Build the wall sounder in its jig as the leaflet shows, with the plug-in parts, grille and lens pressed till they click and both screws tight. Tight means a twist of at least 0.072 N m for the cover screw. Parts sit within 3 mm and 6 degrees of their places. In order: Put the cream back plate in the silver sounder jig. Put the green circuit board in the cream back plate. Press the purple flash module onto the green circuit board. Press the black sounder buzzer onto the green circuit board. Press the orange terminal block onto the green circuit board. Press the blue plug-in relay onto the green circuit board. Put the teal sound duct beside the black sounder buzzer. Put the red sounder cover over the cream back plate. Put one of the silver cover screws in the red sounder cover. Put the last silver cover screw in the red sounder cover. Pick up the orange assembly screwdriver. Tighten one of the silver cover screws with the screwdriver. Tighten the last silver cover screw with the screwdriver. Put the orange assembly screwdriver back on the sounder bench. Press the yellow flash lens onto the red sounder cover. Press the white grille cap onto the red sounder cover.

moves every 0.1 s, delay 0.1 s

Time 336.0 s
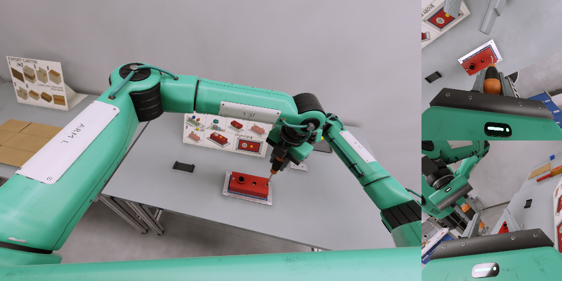C549 R565617347408498461463538585055e631620277 L555621321500600500562500422029e463554323 E498549

hold
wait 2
L499498499
L500494500
L500495500
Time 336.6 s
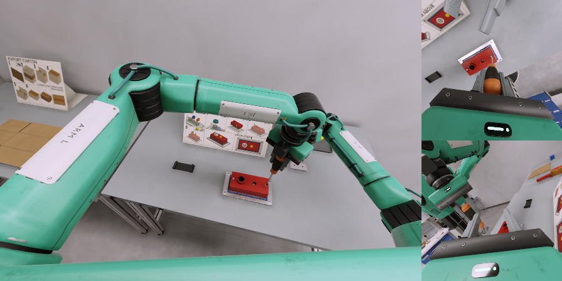C549 R565617347408498461463538585055e631620276 L555620321500600500562500422029e463554322 E498549

L499500499
L498505498
L499506499
hold
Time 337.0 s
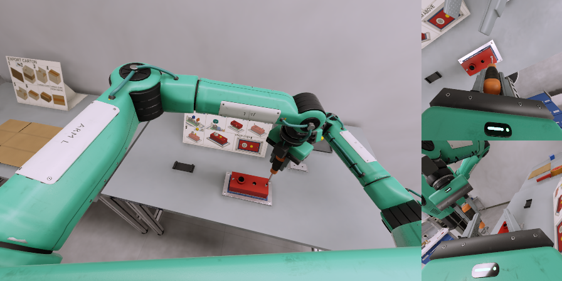C549 R565617347408498461463538585055e631620276 L555621321500600500562500422029e463554322 E498549

L499501499
hold
hold
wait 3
L499501498500522500500
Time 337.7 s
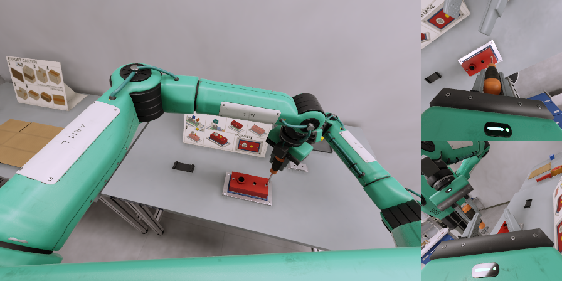C549 R565617347408498461463538585055e631620276 L555622322500600500562500422029e463555322 E498549

L499501498501544500500
L498501498500554500500
L498501499500554500500
L498501499500554500500
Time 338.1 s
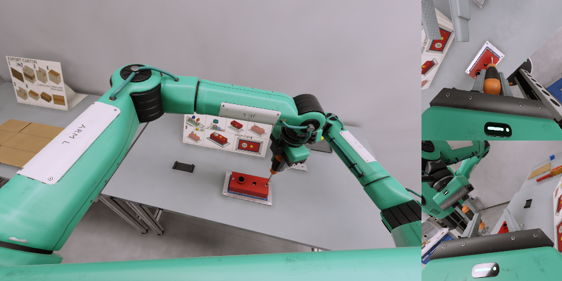C549 R565617347408498461463538585055e631620276 L555622321500600501517501401029e463555322 E498549

L499501499500554500500
L499501499500554500500
L499501499500555500500
L499501499500555500500
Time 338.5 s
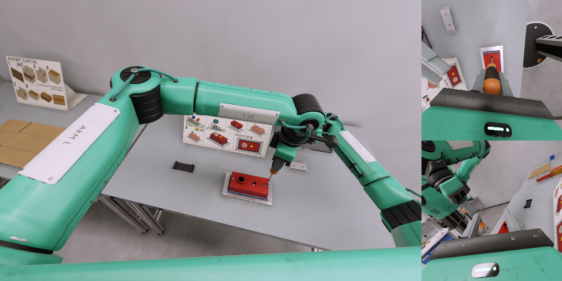C549 R565617347408498461463538585055e631620276 L555622321500600500443500418029e462556323 E498549

L499501499500554500500
L499501499500554500500
L498501499500554500500
L498501499500554500500
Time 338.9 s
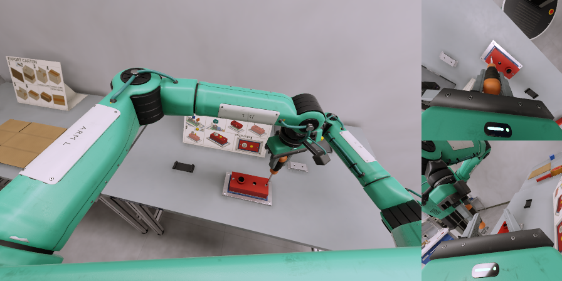C549 R565617347408498461463538585055e631620276 L555622321500600500401500483029e462557323 E498549

L499501499500554501500
L499501499500555501500
L499501499500551501500
L498501498500533500500
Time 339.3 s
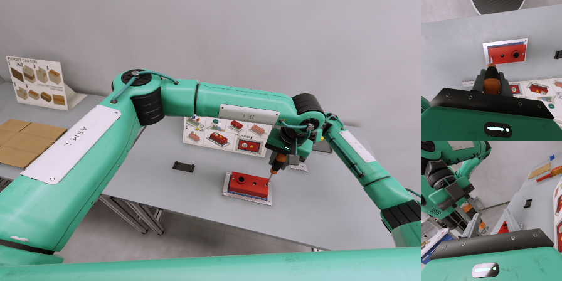C549 R565617347408498461463538585055e631620276 L555622321500600500418500557029e463558323 E498549

hold
hold
hold
L499498499
L499494499499497501500
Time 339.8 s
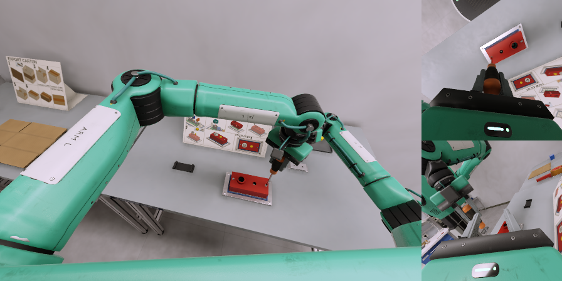C549 R565617347408498461463538585055e631620276 L555622321500600500438500578029e462558323 E498549

L498493499499477500500
L498495498500455500500
L499498498500444500500
L499499499500441500500
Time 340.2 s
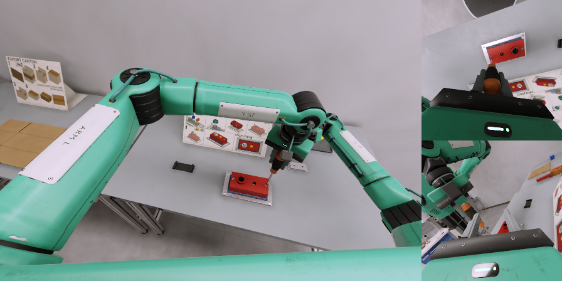C549 R565617347408498461463538585055e631620276 L555620321500600499416500554029e462557322 E498549

L499499499500441500500
L499499499500442499500
L499499499500442499500
L499499499500441500500
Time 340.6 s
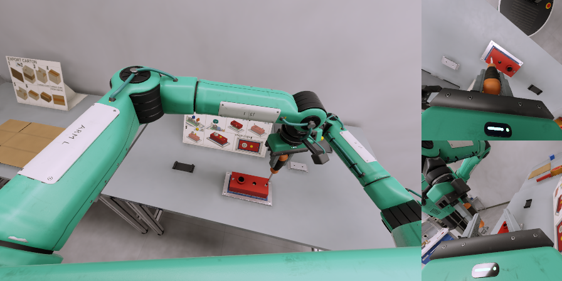C549 R565617347408498461463538585055e631620276 L555620321500600499404500472029e462556322 E498549

L499499499500441500500
L499499498500441500500
L499498498500441500500
L499498499500442500500
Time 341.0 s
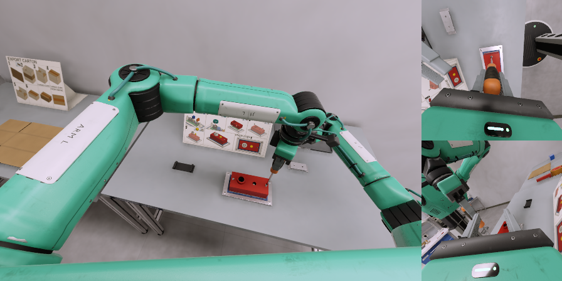C549 R565617347408498461463538585055e631620276 L555620321500600500458500409029e462555322 E498549

L499499499500442500500
L499499499500442500500
L499499499501441500500
L499499499501441500500
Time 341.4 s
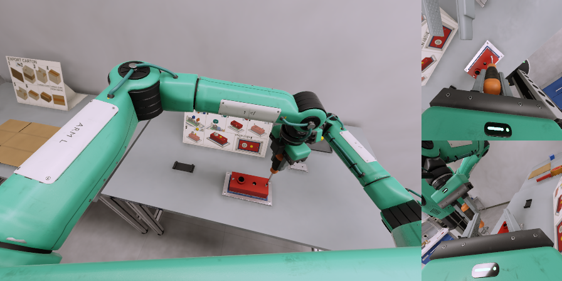C549 R565617347408498461463538585055e631620276 L555620321500600500541500409029e463553322 E498549

L499499499500442499500
L499499499500442499500
L499499499500442500500
L499499498500441500500
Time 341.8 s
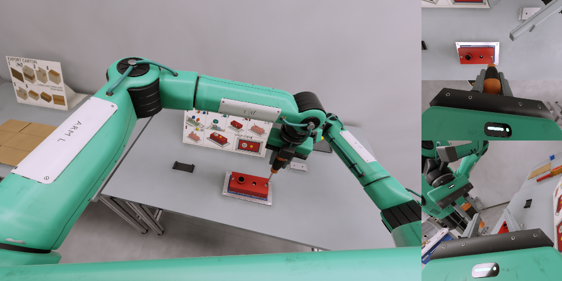C549 R565617347408498461463538585055e631620276 L555620321500600500596500471029e463551322 E498549

L499499499500441500500e504491498
L499499499500446500500
L499502499500465500500
L498505498500491500500
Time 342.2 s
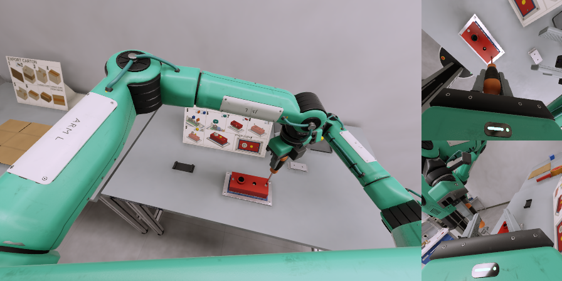C549 R565617347408498461463538585055e631620276 L555621321499600500585500552029e464548321 E498549

L498504499500521500500
L498502499500545500500
L499502499500557500500
L499502499500559500500
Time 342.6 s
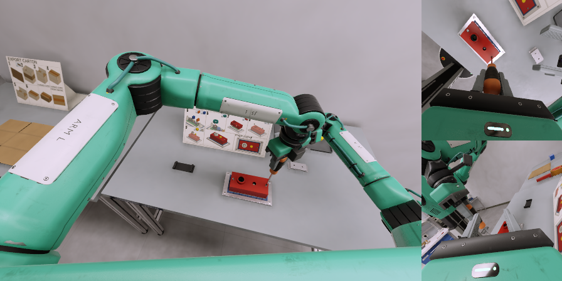C549 R565617347408498461463538585055e631620276 L555622321500600500594500533029e464549322 E498549

L499502499500560500500
L499502499500560500500
L499502498501560500500
L499502498501559500500
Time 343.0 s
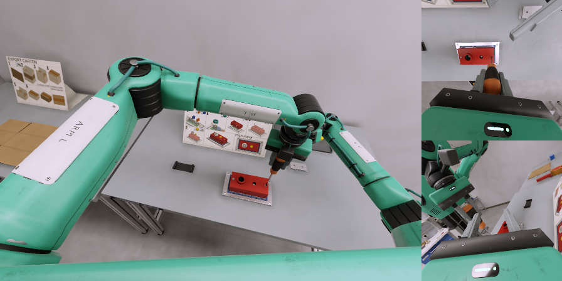C549 R565617347408498461463538585055e631620276 L555622322500600500587500450029e463552322 E498549

L499502499500560500500
L499502499500559500500
L498502499500559500500
L498502499500560500500
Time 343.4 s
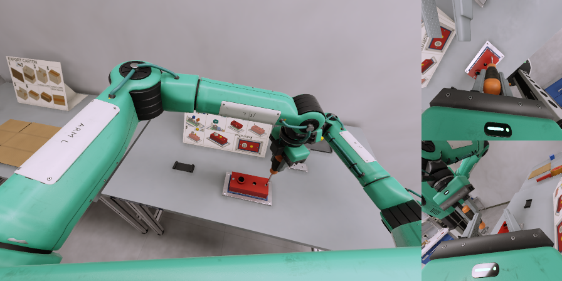C549 R565617347408498461463538585055e631620276 L555622321500600500519500402029e463554322 E498549

L499502499500560500500
L499502498500559500500
L499502498500559500500
L499502499500559500500
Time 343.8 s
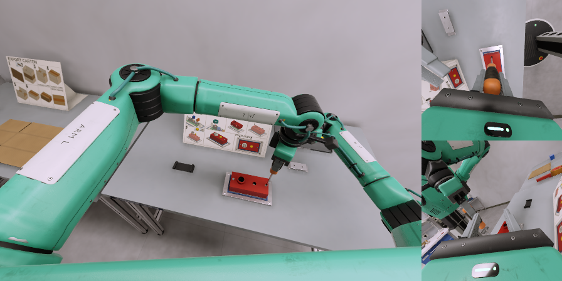C549 R565617347408498461463538585055e631620276 L555622321500600500438500421029e463555323 E498549

L499502499499560501500
L498502499500560501500
L498502498500560500500
L498502499500560500500
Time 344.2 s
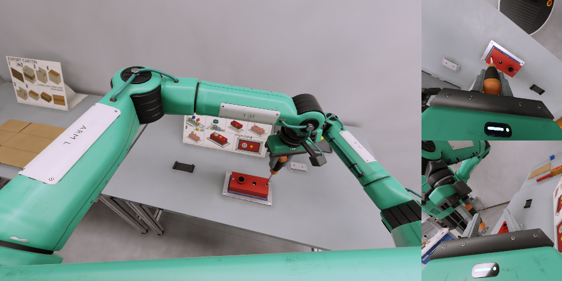C549 R565617347408498461463538585055e631620276 L555622321500600500400500495029e463556323 E498549

L499502499500560501500
L499502499500556501500
L499502499500535501500
L498502499500514500500
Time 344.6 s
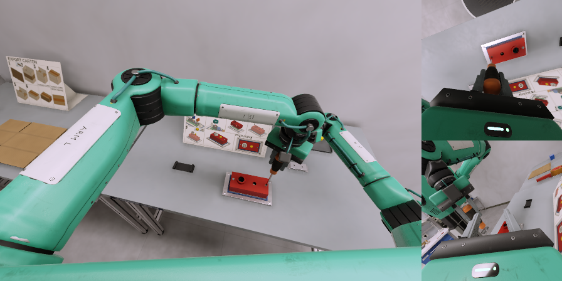C549 R565617347408498461463538585055e631620276 L555622322500600500430500571029e463557323 E498549

hold
hold
L499498498
L499495498500496501500
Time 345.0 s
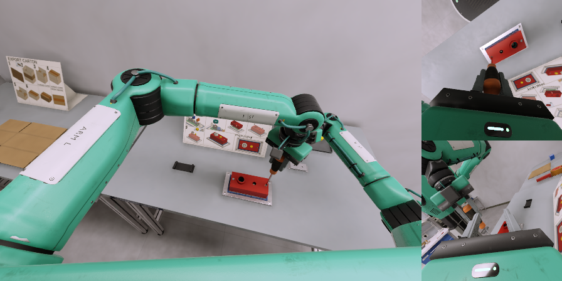C549 R565617347408498461463538585055e631620276 L555622322500600500439500579029e462557323 E498549

L499494498500476500500
L498495499500455500500
L498497499500444500500
L499499499500442500500
